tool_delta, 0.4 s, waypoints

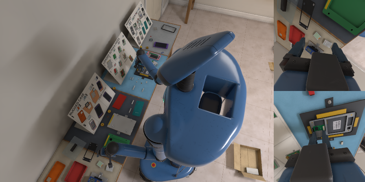R -21 1465 1149, -2 100 1, 92 3 -38, 21. L -277 1374 313, -36 93 1, 93 36 -3, 94. Base. Camera 1518, -3 85 52, 100 4 0

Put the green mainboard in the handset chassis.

R508503512496499499492 L500500500 B500500500
